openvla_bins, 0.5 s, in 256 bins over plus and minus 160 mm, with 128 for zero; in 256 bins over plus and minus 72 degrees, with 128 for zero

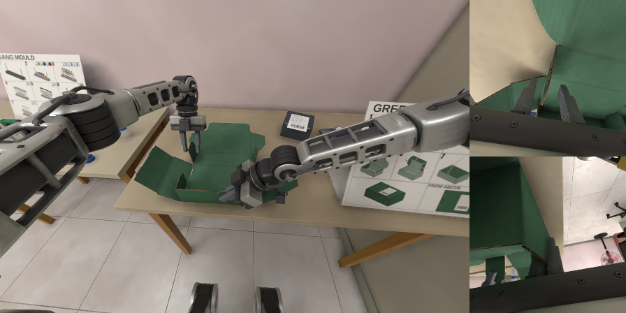R -30 115 452, -67 48 56, -6 72 -69, 3. L -158 -28 574, -1 92 40, 100 3 -6, 36. Base. Head 3 46. Camera 451, 0 -70 -72

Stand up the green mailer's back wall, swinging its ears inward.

128 128 128 128 128 128 0 127 130 125 133 128 128 0 128 128 128 128 128
